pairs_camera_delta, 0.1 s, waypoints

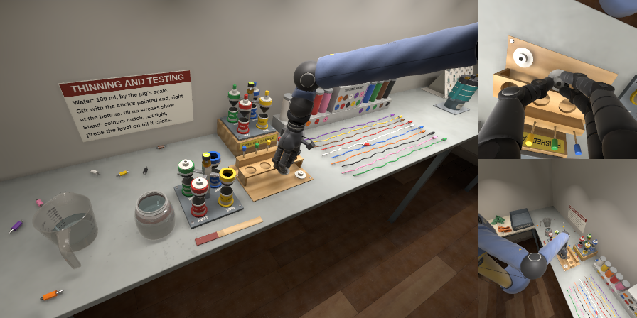R 184 28 941, -7 76 64, -73 40 -56, 9, tips 0 -17 177, 15 14 177, -15 14 178. Base. Camera 695, 7 -77 -63

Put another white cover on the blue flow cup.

position x=-25 y=-17 z=-19 grip=-9 thumb thumb_x=+0 thumb_y=+7 thumb_z=-3 index index_x=+0 index_y=-4 index_z=-1 middle middle_x=+0 middle_y=-4 middle_z=-2 | base forward=+0 left=+0 turn_left=+0.0
